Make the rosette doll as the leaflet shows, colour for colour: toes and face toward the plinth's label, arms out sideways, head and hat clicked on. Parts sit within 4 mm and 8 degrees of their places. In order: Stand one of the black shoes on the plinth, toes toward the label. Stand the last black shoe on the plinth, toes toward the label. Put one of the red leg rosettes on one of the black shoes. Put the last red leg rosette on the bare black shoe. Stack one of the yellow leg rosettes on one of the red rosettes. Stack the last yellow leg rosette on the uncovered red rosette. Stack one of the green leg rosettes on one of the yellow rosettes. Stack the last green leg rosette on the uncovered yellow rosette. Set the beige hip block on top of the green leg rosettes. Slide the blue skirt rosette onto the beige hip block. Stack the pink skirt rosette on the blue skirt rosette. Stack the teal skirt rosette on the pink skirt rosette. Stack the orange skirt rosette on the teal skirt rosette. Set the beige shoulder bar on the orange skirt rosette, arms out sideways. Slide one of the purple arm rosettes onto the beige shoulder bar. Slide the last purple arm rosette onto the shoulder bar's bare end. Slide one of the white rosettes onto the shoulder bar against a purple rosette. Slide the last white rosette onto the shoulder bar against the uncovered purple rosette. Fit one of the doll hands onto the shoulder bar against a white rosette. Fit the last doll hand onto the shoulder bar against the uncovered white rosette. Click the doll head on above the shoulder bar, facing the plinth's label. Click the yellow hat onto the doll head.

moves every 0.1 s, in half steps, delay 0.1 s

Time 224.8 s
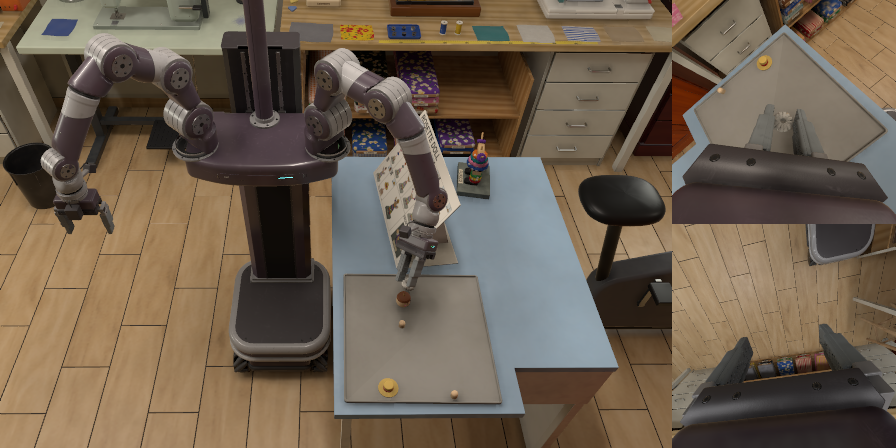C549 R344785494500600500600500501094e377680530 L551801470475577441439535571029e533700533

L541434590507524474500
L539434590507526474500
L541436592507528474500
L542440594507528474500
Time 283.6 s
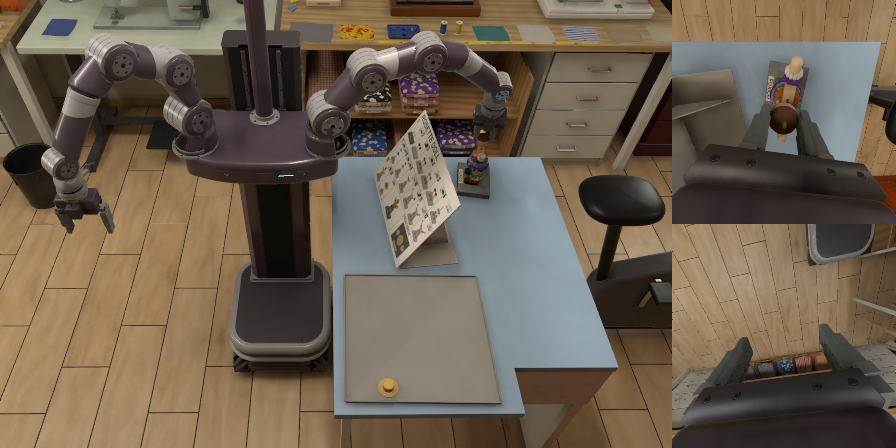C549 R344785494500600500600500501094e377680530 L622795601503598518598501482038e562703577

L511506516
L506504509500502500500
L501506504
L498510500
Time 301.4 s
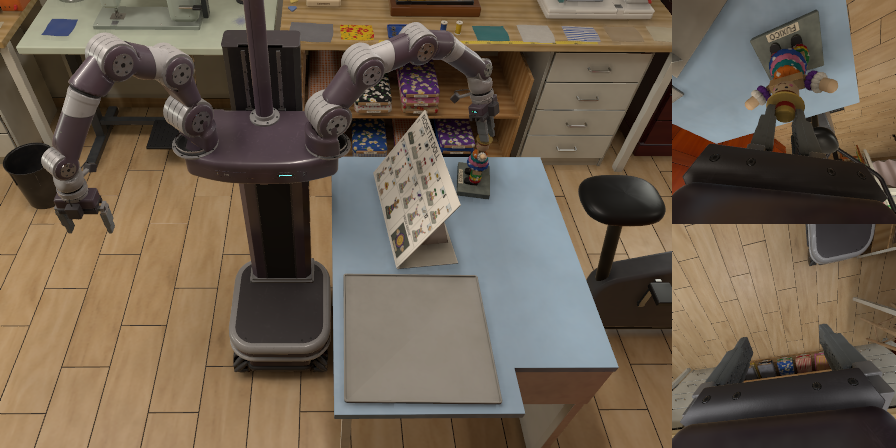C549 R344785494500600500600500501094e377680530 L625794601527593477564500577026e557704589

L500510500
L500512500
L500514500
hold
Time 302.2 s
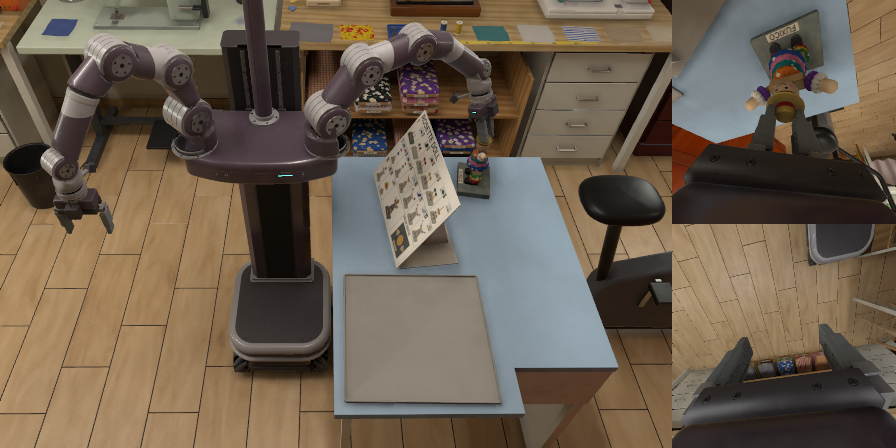C549 R344785494500600500600500501094e377680530 L626794601528593477564500577026e557704589

L500496498
L500494498
hold
hold
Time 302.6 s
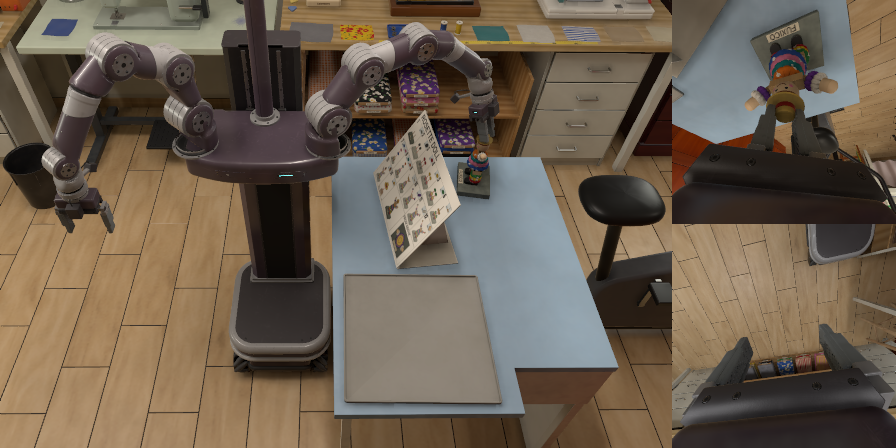C549 R344785494500600500600500501094e377680530 L626794601527593477564500577026e557704589

hold
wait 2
L498502500
L498504500500500500514
L498504500500500500509
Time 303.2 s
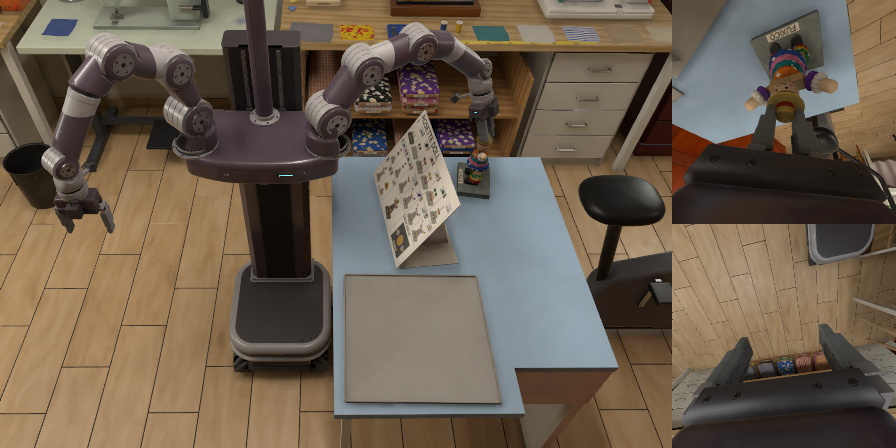C549 R344785494500600500600500501094e377680530 L626795601527593477564500577039e557704589

L500500498
L500488498
L497474496500500502508
L488454490502500508500
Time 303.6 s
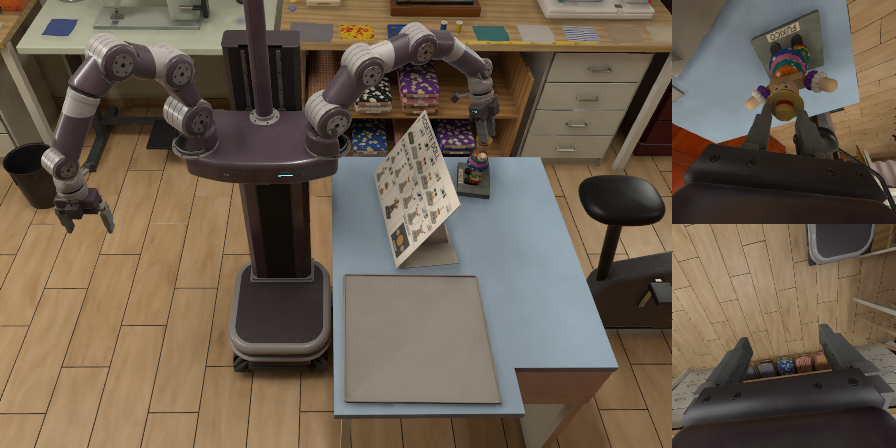C549 R344785494500600500600500501094e377680530 L626792601527593477564501577037e556703589

L473442477506502517525
L455448460510502527500
L442462447515502532523
L432470436522500528500
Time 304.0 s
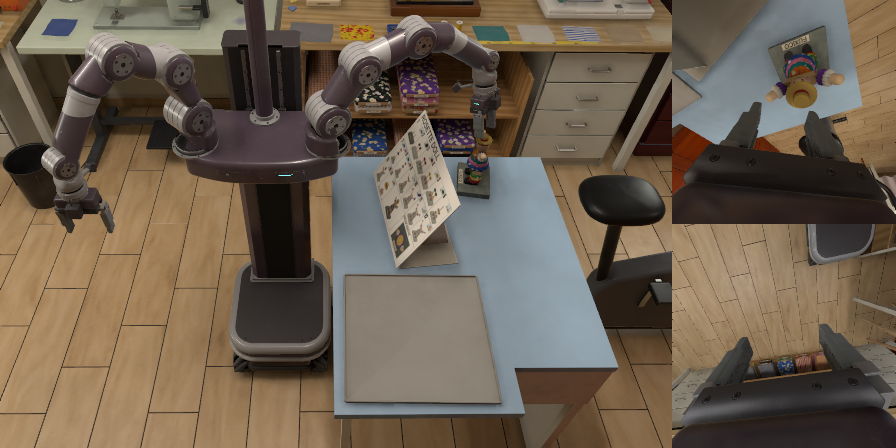C549 R344785494500600500600500501094e377680530 L618783593511598483564506576085e554695582

L429470433527500521509
L434478436524500516500
L446490448516502509500
L464500463509502504500
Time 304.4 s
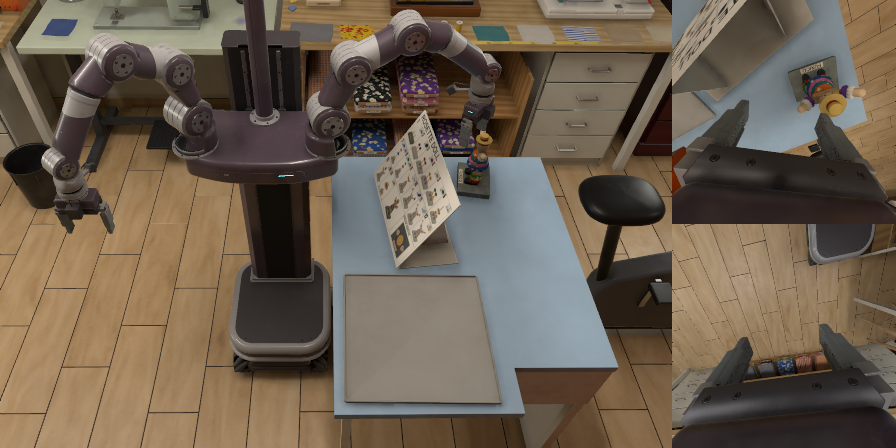C549 R344785494500600500600500501094e377680530 L605779581501600499564500577094e547685571

L479504478
L490504490
hold
hold
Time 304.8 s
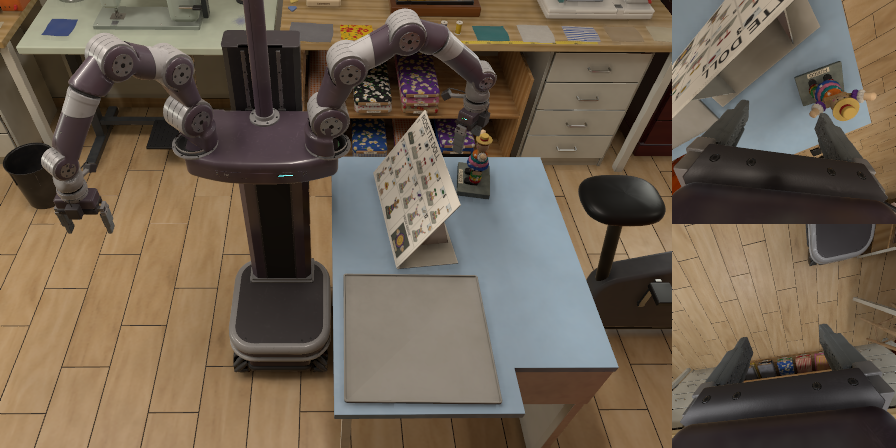C549 R344785494500600500600500501094e377680530 L602780578500600500564499577094e545684569

hold
hold
hold
hold
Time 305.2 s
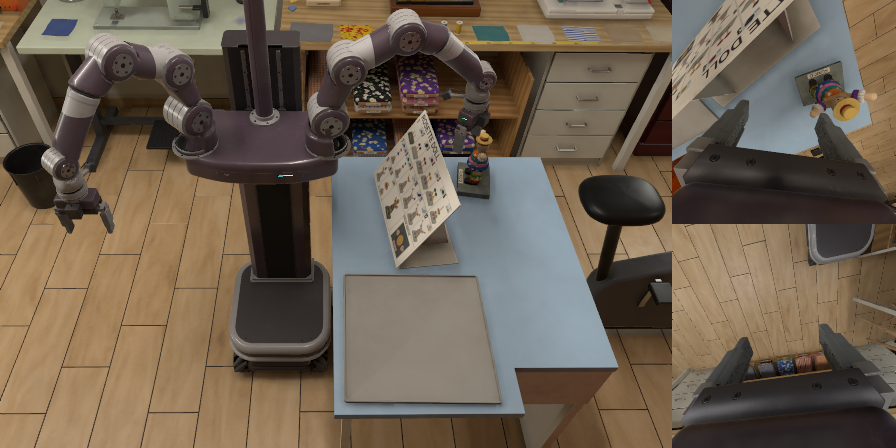C549 R344785494500600500600500501094e377680530 L602780578500600500564500577094e545684569

hold
hold
hold
hold
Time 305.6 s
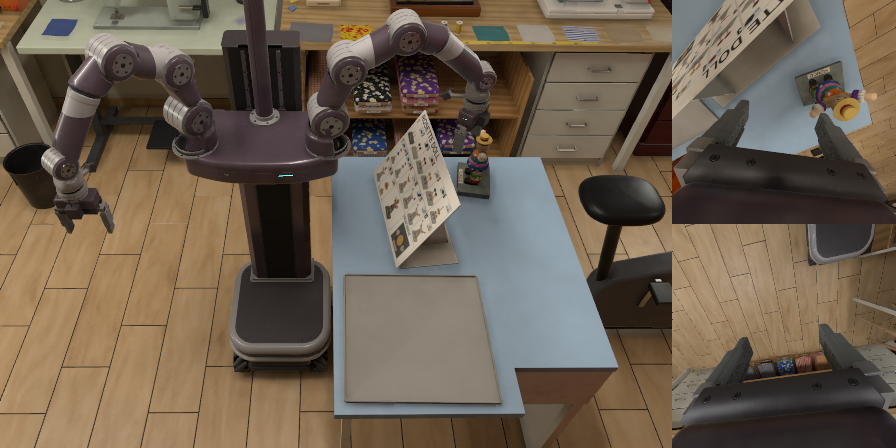C549 R344785494500600500600500501094e377680530 L602780578500600500564500577094e545684569

done
